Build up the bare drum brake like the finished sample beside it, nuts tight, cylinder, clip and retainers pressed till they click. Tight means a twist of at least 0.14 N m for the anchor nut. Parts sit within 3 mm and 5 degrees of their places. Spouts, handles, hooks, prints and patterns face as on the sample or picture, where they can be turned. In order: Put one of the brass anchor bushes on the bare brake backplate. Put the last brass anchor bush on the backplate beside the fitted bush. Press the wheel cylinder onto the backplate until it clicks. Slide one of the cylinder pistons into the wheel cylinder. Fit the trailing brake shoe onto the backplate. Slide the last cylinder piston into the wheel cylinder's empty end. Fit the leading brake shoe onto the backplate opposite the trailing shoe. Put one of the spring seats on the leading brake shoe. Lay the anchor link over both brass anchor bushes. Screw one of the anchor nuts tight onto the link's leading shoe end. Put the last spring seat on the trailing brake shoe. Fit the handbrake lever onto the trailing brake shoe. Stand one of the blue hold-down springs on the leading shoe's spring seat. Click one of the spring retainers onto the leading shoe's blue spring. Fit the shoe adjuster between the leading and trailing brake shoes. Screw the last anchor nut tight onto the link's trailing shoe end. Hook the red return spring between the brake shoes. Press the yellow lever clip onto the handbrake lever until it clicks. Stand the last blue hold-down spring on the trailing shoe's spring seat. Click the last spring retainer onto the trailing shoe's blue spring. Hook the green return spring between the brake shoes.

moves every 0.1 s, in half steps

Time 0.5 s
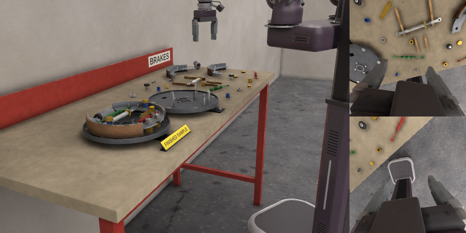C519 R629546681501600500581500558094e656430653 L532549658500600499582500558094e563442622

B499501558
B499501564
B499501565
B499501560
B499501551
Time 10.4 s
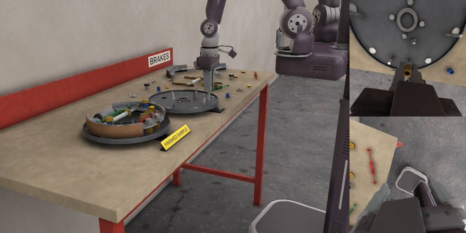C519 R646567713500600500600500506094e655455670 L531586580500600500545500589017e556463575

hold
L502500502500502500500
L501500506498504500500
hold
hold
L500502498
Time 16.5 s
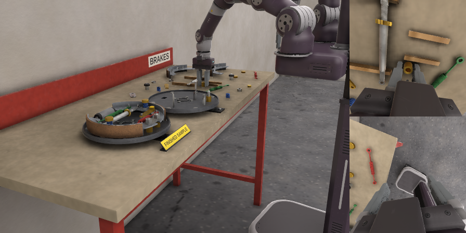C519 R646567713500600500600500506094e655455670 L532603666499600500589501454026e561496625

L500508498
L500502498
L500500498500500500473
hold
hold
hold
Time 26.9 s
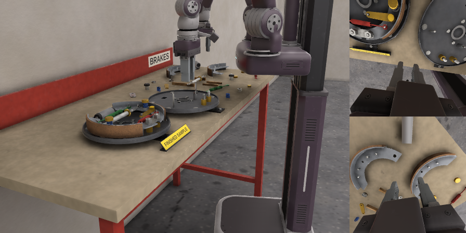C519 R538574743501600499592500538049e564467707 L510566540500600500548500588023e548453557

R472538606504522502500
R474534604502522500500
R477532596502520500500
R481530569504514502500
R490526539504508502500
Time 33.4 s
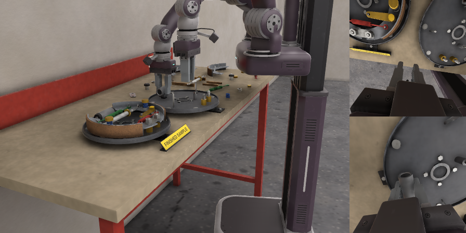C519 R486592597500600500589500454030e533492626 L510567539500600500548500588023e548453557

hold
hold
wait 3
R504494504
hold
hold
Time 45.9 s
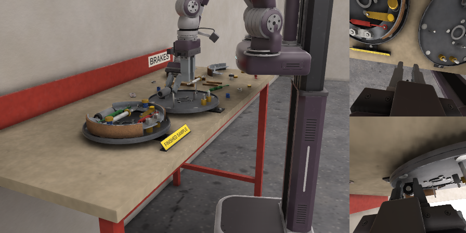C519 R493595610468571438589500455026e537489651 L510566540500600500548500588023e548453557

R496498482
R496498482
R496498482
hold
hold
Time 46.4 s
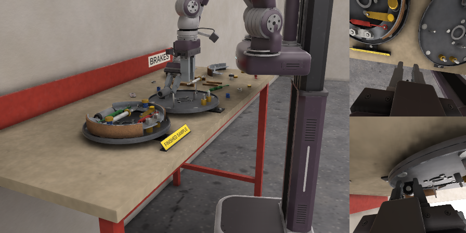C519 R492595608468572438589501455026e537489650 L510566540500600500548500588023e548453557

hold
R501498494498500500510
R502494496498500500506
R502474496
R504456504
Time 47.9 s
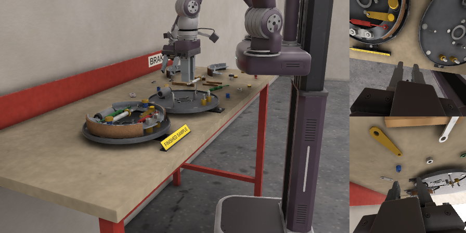C519 R490584660477576439595503468040e537480682 L510566539500600500548500588023e548453557

R494508626525498494500
R496508626525498494500
R496506626527498495500
R496506626527500493500
R496506626529504489500
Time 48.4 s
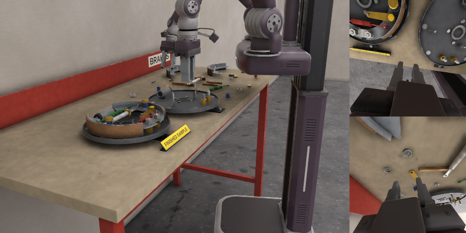C519 R489586695483589458595504470040e538481695 L510566540500600500548500588023e548453557

R496506628531506487500
R498506628533508487500
R498504628533508487500
R498504624536510485500
R499504616536512483500
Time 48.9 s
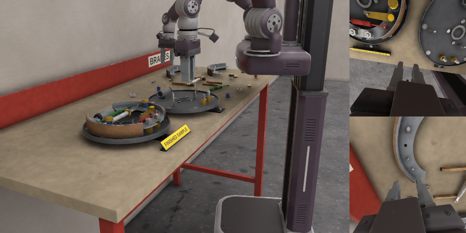C519 R488587729494599487593501463040e537486703 L510566540500600500548500588023e548453557

R499502590527512487500
R500502560519508492500
R501500530
R503498508504500498500
hold
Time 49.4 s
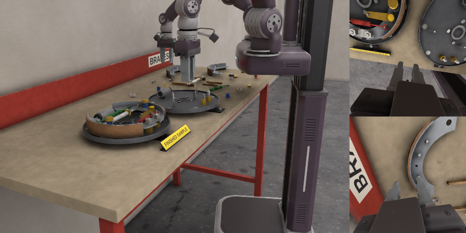C519 R488588740500600499591499459040e535491706 L510566540500600500548500588023e548453557

hold
hold
hold
R502500498
hold
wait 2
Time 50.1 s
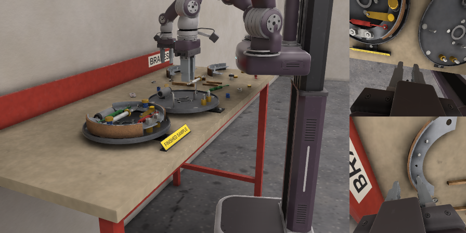C519 R488588740500600499591500459040e535491706 L510566540500600500548500588023e548453557

R510512505502502500477
R517528510
R517536510502500500500
R511534507
R506528503
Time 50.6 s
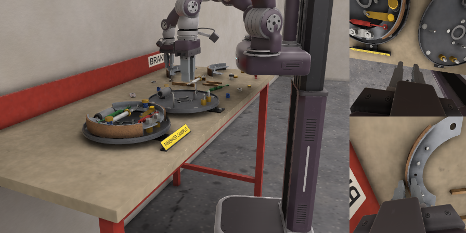C519 R491596742500600500591500459017e535495708 L510566540500600500548500588023e548453557

R502518498
R500508498
hold
hold
R502498498500500500483
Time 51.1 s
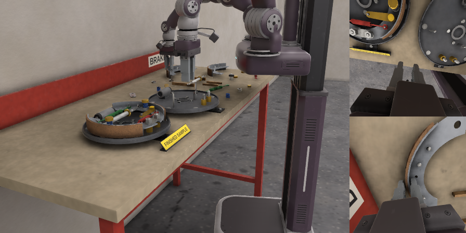C519 R491598742500600500591500459015e534497708 L510566540500600500548500588023e548453557

hold
hold
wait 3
R502476496
R505458490500498500500
R506450476502480500500
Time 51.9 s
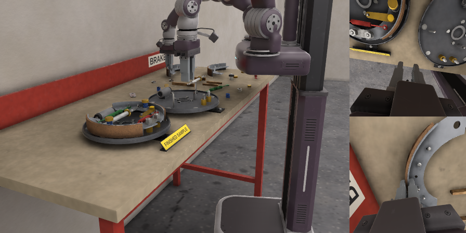C519 R491595741500600500591500459008e535493707 L509566540500600500548500588023e548453557

R510454461502460498500
R513464451500448498500
R513476447498442498500
R515484445500440498500
R515484443500440498500
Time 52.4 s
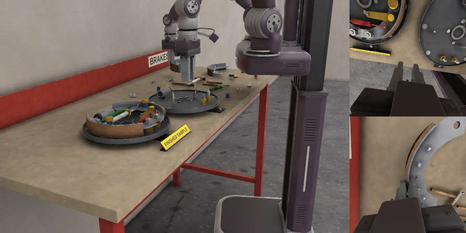C519 R494588728499600501600501509008e537483700 L510566540500600500548500588023e548453557

R516484441500440498500
R516486441500440498500
R516486441500440498500
R516486441500440498500
R518488441502440498500
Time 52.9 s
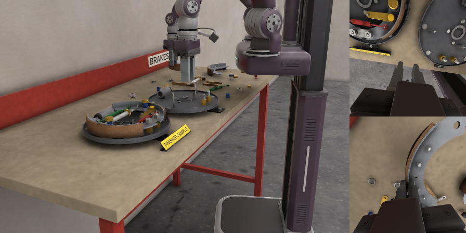C519 R497586712499600500577501564008e539476691 L510566540500600500548500588023e548453557

R515488443502440498500
R515488443500440498500
R516488441500440498500
R516486441502440498500
R515484443502440498500
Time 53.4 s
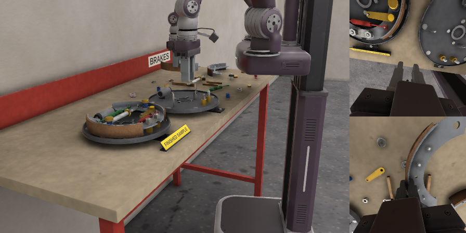C519 R501585696500600500527500596008e541471682 L510566540500600500548500588023e548453557

R517484443502440500500
R515484443502440500500
R515484443502440500500
R515484443502440500500
R515484443502440500500
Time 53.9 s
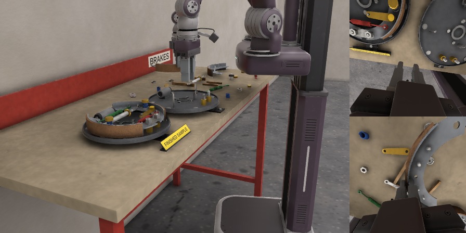C519 R505582680500600500468500595008e544467672 L510566540500600500548500588023e548453557

R513484443502440500500
R515486443500440500500
R513484443500440502500
R513484443502440502500
R513484443502440502500
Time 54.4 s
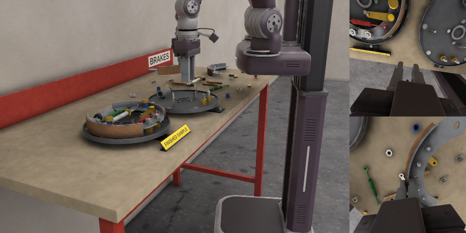C519 R508579663500600500419500559008e547464663 L510566540500600500548500588023e548453557

R515484443500440500500
R513484443500442502500
R513484445500442502500
R513484445500440502500
R513484443500440502500
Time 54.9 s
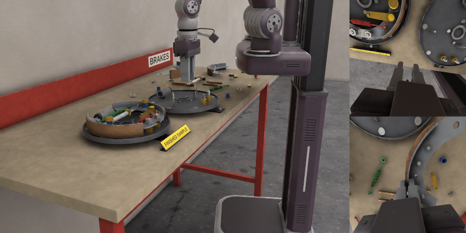C519 R511577649501600501400501510008e551462655 L510566539500600500548500588023e548453557

R514486441500440502500
R513486443498440502500
R513488443498440502500
R513490443498440502500
R513490443498440502500
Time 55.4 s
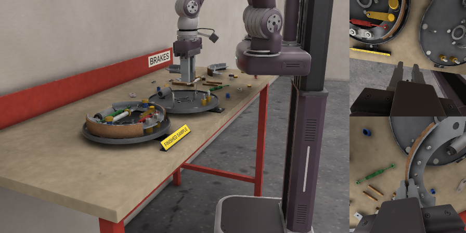C519 R515575631501600501416501446008e553462647 L510567539500600500548500588023e548453557

R513492445498440502500
R513496449498442502500
R510500455498448502500
R508504463498456502500
R506514474498476502500
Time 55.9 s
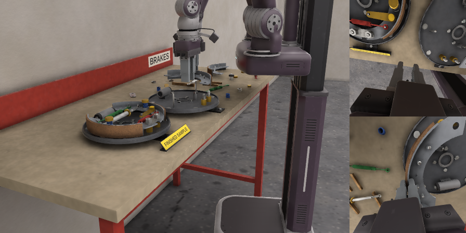C519 R518577618500600502456502410008e554464640 L510567539500600500548500588023e548453557

R503522486498494502500
R501514494
hold
hold
R502494500496500500500
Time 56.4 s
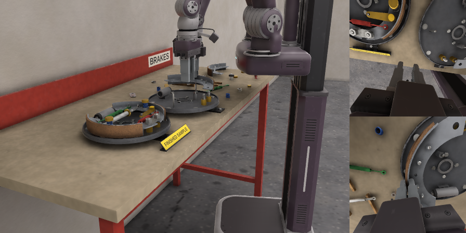C519 R518580616500600501458501409008e553466637 L510567539500600500548500588023e548453557

hold
hold
hold
hold
R504492502
hold
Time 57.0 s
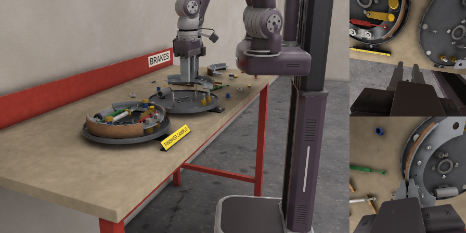C519 R518580616500600501459501409008e552466638 L510567539500600500548500588023e548453557

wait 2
R502494502
R504496502496496500500
R504496502
hold
R502498502498500500500
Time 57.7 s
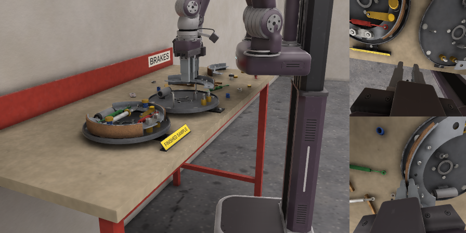C519 R518581616501600499460500408008e552466638 L510567539500600500548500588023e548453557

R502502502
R502506502
R502512502
R502494500500500500500
hold
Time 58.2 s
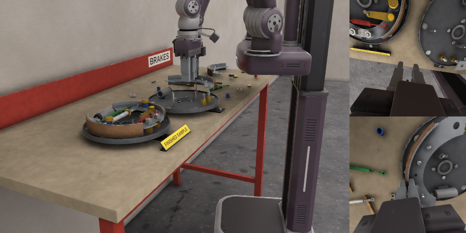C519 R518581616501600498460499408008e552466638 L510567539500600500548500588023e547453557

hold
hold
hold
hold
R504490502
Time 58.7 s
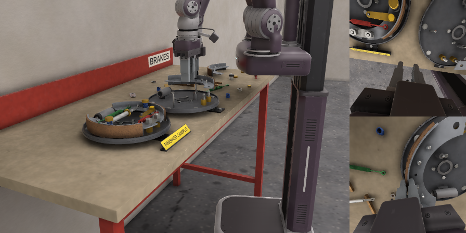C519 R518581616501600499460500408008e552466638 L510567539500600500548500588023e548453557

R504488502
hold
hold
hold
R500494500498500502500
R500496500496500504500
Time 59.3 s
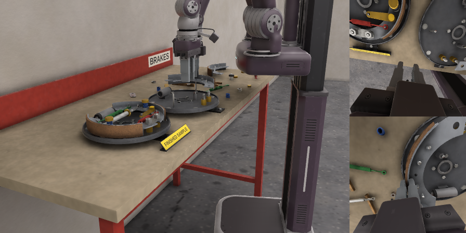C519 R518580616501600499460500408008e552466638 L510566539500600500548500588023e548453557

R502496500496500504500
R502494500
R502496500
R502500500
R502504500
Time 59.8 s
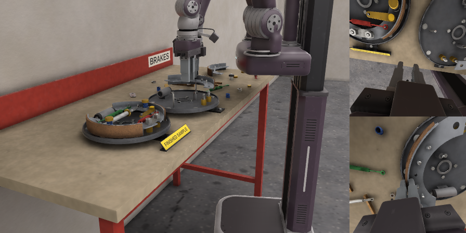C519 R518581616500600498461498408008e552466638 L510566539500600500548500588023e548453557

R502508500
R502494502
hold
hold
hold
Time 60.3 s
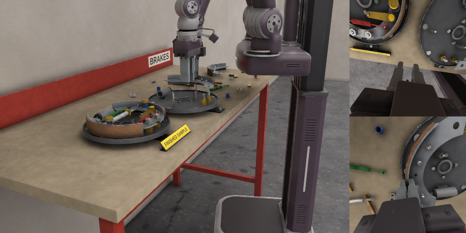C519 R518581616500600498461498408008e553466638 L509567539500600500548500588023e548453557

hold
hold
hold
R504494500
R506496501
R506496499
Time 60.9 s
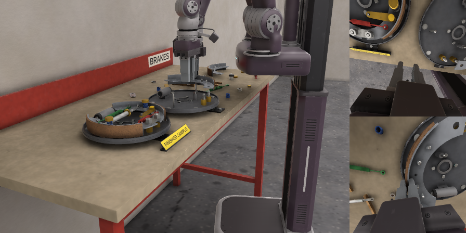C519 R518581616499600498460498408008e553466638 L510567539500600500548500588023e548453557

R504496496
hold
R502496496
R500496496
R498496498
hold
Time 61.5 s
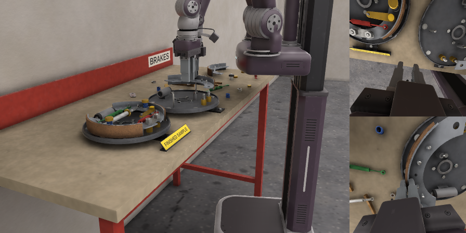C519 R518581616500600498461498408008e552466638 L510566539500600500548500588023e548453557

R500496500498500502500
R504496502
hold
R504496500
R504496498
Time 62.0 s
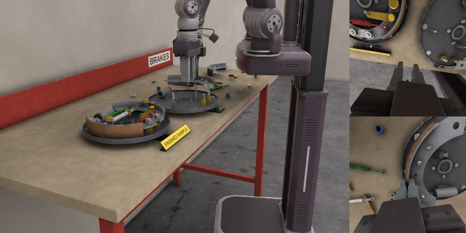C519 R518581616499600498461498408008e552466638 L510567539500600500548500588023e548453557

hold
hold
R502494498
R502492498
hold
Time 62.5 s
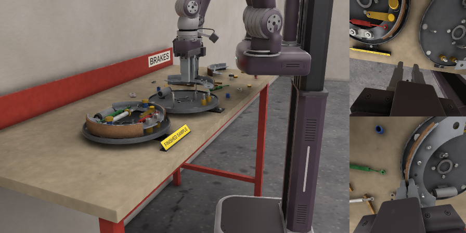C519 R518581616499600499461498408008e553466638 L510567539500600500548500588023e548453557

hold
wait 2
R502494500496500502500
R502496500
R502500500
R502504500
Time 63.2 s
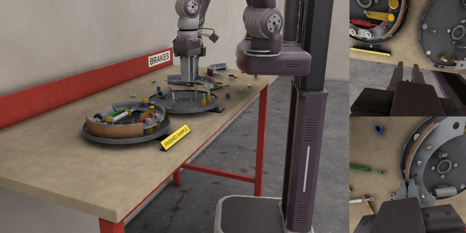C519 R518581616499600497461497408008e553466639 L510566539500600500548500588023e548453557

R504508498
R504512498
R502494498
hold
hold
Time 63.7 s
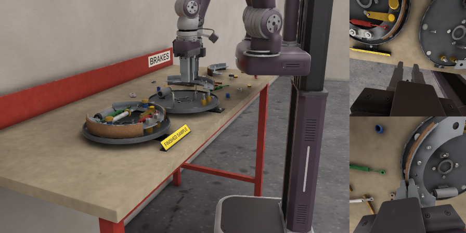C519 R518582616499600499461498408008e552466638 L509567539500600500548500588023e548453557

hold
R502490498
hold
R502494498
R502496498
R502498498
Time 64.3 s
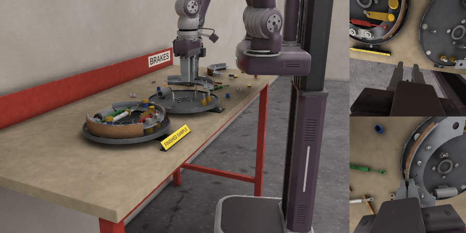C519 R518582616499600498461498408008e552466638 L510566539500600500548500588023e548453557

R502500498
hold
R502498498
R502498498
R502498498
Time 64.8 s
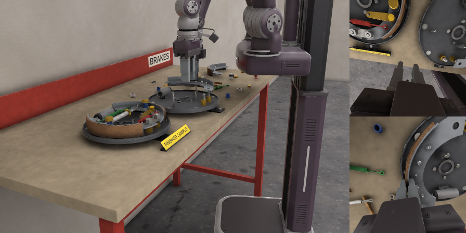C519 R518583616499600498461498408008e552467638 L510566539500600500548500588023e548453557

R502498498
R502498498
R502498498
R502498498
R502498498
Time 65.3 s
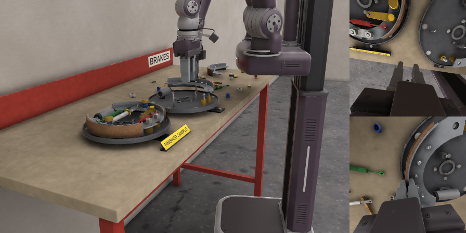C519 R518584616499600498461498408008e551468638 L510566539500600500548500588023e548453557

hold
R504496498
R504498498
R502498498498500500500
hold
